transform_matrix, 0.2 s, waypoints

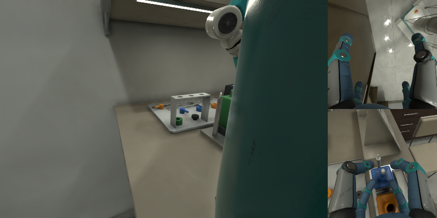R 63 -584 168, -60 -48 -63, -11 84 -53, 44, tips 0 -30 123, 29 0 123, 0 28 123, -27 0 123. L 358 398 277, 0 0 -100, 0 -100 0, 126, tips 0 73 123, 73 0 123, 0 -73 123, -73 0 123. Base. Head -60 20. Camera 123 -80 220, 47 -81 -35, -86 -51 0
right matrix: -0.789 -0.112 -0.604 0.063 0.249 0.840 -0.482 -0.584 0.561 -0.531 -0.635 0.168; gripper: 0.044; thumb: 0.000 -0.030 0.123; index: 0.029 0.000 0.123; middle: 0.000 0.028 0.123; ring: -0.027 0.000 0.123
left matrix: 1.000 0.000 -0.001 0.358 0.000 -1.000 0.000 0.398 -0.001 0.000 -1.000 0.277; gripper: 0.126; thumb: 0.000 0.073 0.123; index: 0.073 0.000 0.123; middle: 0.000 -0.073 0.123; ring: -0.073 0.000 0.123
base: 0.000 0.000 0.000
head: -1.039 0.357

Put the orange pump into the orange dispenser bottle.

right matrix: -0.789 -0.112 -0.604 0.064 0.249 0.840 -0.482 -0.584 0.561 -0.531 -0.635 0.168; gripper: 0.046; index: 0.030 0.000 0.123; middle: 0.000 0.029 0.123; ring: -0.030 0.000 0.123
